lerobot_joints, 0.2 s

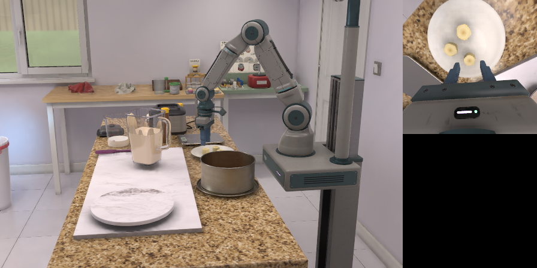R joints 24 24 -6 123 4 34 -4, 416 -206 67, -1 -1 -100, 49 87 -1, 48. Torso joints 597. Base. Camera 695 1783 669, -12 -95 -27, -99 13 -1
{"j1.pos": 24.5, "j2.pos": 23.7, "j3.pos": -6.2, "j4.pos": 122.7, "j5.pos": 3.7, "j6.pos": 33.9, "j7.pos": -4.0, "grip.pos": 44, "t1.pos": 597.2, "forward.pos": 0.0, "left.pos": 0.0, "turn_left.pos": 0.0}

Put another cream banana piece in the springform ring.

{"j1.pos": 25.0, "j2.pos": 26.8, "j3.pos": -5.8, "j4.pos": 123.1, "j5.pos": 4.3, "j6.pos": 30.5, "j7.pos": -4.6, "grip.pos": 44, "t1.pos": 597.2, "forward.pos": 0.0, "left.pos": 0.0, "turn_left.pos": 0.0}
